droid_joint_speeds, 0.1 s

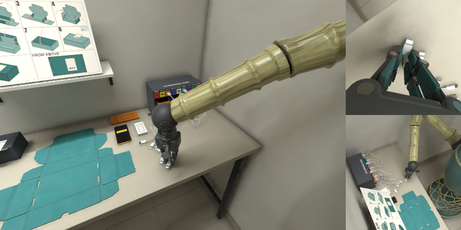R joints 129 20 57 125 -76 -61 -69, 559 27 36, 15 -5 -99, 31 95 0, 15. Torso joints 486. Base. Camera 139 3 533, 83 3 -56, 3 -100 0

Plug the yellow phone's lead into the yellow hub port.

[0.14, 0.19, -0.04, -0.11, 0.18, -0.20, 0.47, 1.00, -0.010, 0.000, 0.000, 0.00]
